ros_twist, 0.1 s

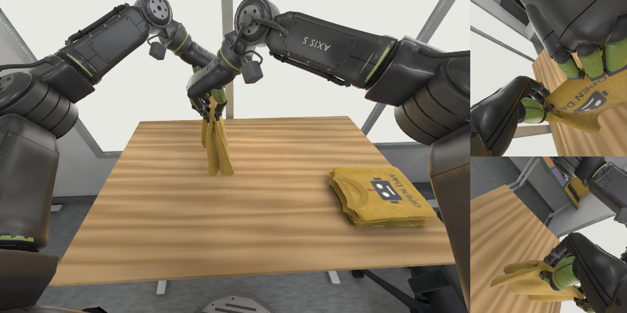R 484 132 280, 19 3 -98, -19 98 0, 4, tips 14 29 124, 21 48 125, 3 48 126, -13 48 122, -28 49 109. L 617 161 279, 22 5 -97, -19 98 1, 0, tips 17 -50 122, 21 -69 124, 3 -62 126, -13 -61 122, -28 -64 109. Base. Head 8 45. Camera 104 13 532, 70 10 -71, 14 -99 0

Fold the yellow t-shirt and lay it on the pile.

right_twist: {linear: {x: -0.002, y: 0.011, z: 0.000}, angular: {x: 0.00, y: 0.00, z: 0.00}}
right_gripper: {position: 0.000}
right_thumb: {thumb_x: 0.000, thumb_y: 0.000, thumb_z: 0.000}
right_index: {index_x: 0.000, index_y: 0.000, index_z: 0.000}
right_middle: {middle_x: 0.000, middle_y: 0.000, middle_z: 0.000}
right_ring: {ring_x: 0.000, ring_y: 0.000, ring_z: 0.000}
right_little: {little_x: 0.000, little_y: 0.000, little_z: 0.000}
left_twist: {linear: {x: -0.002, y: 0.014, z: -0.001}, angular: {x: 0.00, y: 0.00, z: 0.00}}
left_gripper: {position: 0.000}
left_thumb: {thumb_x: 0.000, thumb_y: 0.000, thumb_z: 0.000}
left_index: {index_x: 0.000, index_y: 0.000, index_z: 0.000}
left_middle: {middle_x: 0.000, middle_y: 0.000, middle_z: 0.000}
left_ring: {ring_x: 0.000, ring_y: 0.000, ring_z: 0.000}
left_little: {little_x: 0.000, little_y: 0.000, little_z: 0.000}
cmd_vel: {linear: {x: 0.010, y: -0.035}, angular: {z: 0.00}}
head: {pan: 0.00, tilt: 0.00}
